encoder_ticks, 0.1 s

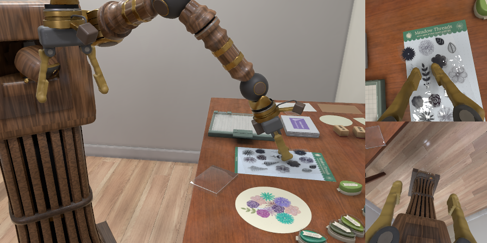R joints 113 4 85 83 112 89 -102, 425 56 249, 0 0 -100, 0 -100 0, 100. L joints 111 11 -35 83 61 -13 -18, 507 576 20, 25 40 -88, 84 -55 -1, 24. Torso joints 305. Camera 1028 -42 412, -81 46 -37, 49 87 0
3336,2090,3010,2998,3328,3060,893,100,3313,2170,1649,2993,2739,1901,1842,24,305

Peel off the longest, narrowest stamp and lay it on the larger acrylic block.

3335,2088,3010,2994,3328,3061,891,100,3297,2176,1658,2980,2741,1907,1843,24,305
